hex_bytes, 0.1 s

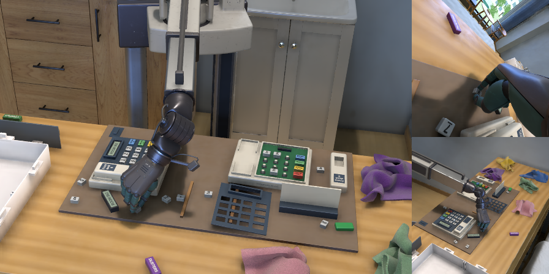R -146 1000 1213, -20 97 16, -64 0 -77, 0, tips 15 38 121, 16 65 122, 7 34 83, -8 30 74, -17 31 66. Base. Camera 1025, 2 54 84, 100 -3 0

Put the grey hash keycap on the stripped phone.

7F27FA77F7FB8007F2FFF8008008008008008008008007F4800800800800800800800800800
